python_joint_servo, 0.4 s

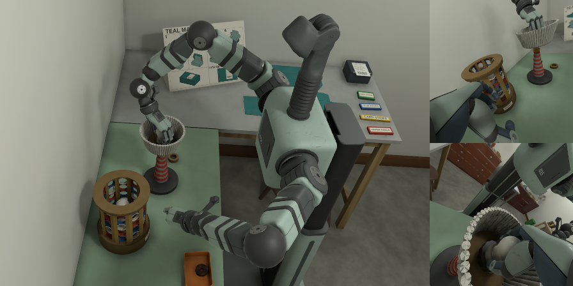R joints 128 10 -7 91 -39 -63 -119, 434 -206 247, 1 0 -100, -75 66 -1, 31, tips 11 18 104, 17 61 105, 3 62 105, -10 56 102. L joints 124 53 24 132 4 10 -51, 383 122 210, -21 -40 -89, -89 46 0, 31, tips 13 -10 91, 13 -70 91, 5 -36 62, -8 -34 55. Torso joints 826. Base. Camera 495 928 1368, -16 -69 -70, -99 11 11
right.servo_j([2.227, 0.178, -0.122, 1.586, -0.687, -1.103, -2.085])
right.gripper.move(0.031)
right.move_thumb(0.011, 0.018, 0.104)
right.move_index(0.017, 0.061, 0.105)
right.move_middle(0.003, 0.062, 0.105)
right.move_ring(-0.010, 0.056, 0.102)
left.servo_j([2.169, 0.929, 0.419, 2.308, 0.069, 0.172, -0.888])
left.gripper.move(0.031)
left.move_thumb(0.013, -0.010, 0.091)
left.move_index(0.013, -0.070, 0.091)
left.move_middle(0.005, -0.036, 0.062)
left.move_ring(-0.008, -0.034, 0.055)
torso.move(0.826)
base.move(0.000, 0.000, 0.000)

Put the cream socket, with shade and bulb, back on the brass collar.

right.servo_j([2.415, 0.413, -0.105, 1.927, -0.462, -0.563, -1.645])
right.gripper.move(0.016)
right.move_thumb(0.015, 0.047, 0.094)
right.move_index(0.017, 0.044, 0.100)
right.move_middle(0.004, 0.050, 0.101)
left.servo_j([2.173, 0.928, 0.419, 2.306, 0.072, 0.168, -0.884])
left.move_thumb(0.013, -0.009, 0.091)
torso.move(0.825)
